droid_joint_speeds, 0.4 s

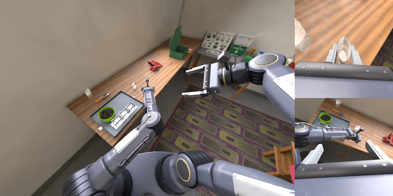R joints 0 -23 -13 106 27 70 84, 351 -230 433, 53 61 -59, 84 -43 33, 110. L joints -55 101 -75 54 74 19 174, 724 -122 68, 79 -12 -59, -15 -99 1, 30. Torso joints 486. Base. Camera 49 9 719, 64 -12 -76, -17 -98 2

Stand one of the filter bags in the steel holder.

[0.00, 0.00, 0.00, 0.00, 0.00, 0.00, 0.00, 0.00, -0.07, -0.20, 0.10, 0.16, -0.09, 0.01, -0.11, 0.76, -0.002, 0.000, 0.000, 0.000]
